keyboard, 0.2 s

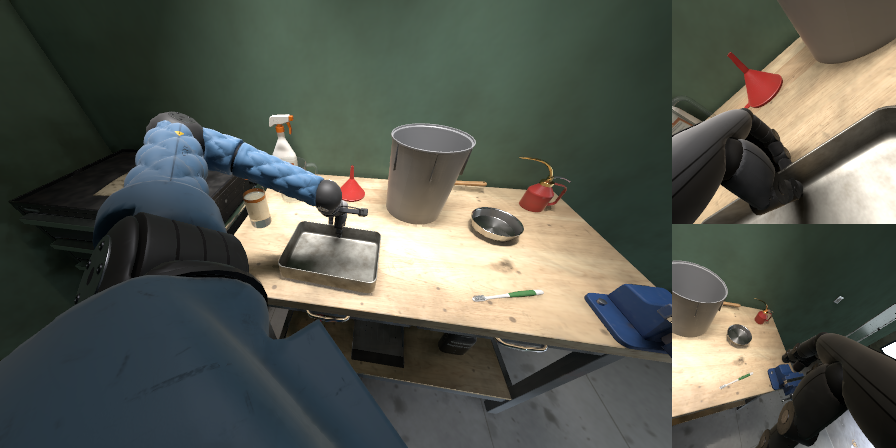R 225 -37 143, 0 100 0, 81 0 59, 96, tips 17 -13 122, 29 106 124, 6 107 125, -18 107 121. L 11 481 535, 0 100 0, -16 0 -99, 3, tips 19 -26 124, 24 -45 114, 6 -47 115, -13 -49 115. Camera 511, 0 65 76, 100 0 0

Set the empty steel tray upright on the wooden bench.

L> r19 s2 z24 thumb -2 8 0 index 3 -23 9 middle 0 -15 6 ring -2 -18 4
